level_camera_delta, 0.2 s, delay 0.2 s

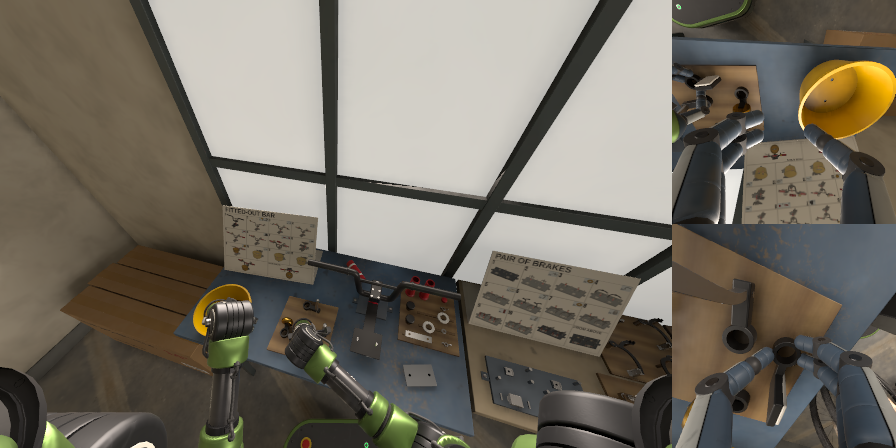R -99 845 263, 0 100 0, 25 0 -97, 23, tips 0 -19 145, 12 20 146, -12 21 147. L -288 680 288, 0 96 30, -95 -10 30, 44, tips 0 31 146, 12 -30 147, -12 -30 147. Base. Camera 1652, 0 69 72, 100 0 0

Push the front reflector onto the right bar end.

R502466499496511508485t500516494i500487496m500486495 L500500500500500500499i500501500m500500500 B500500500
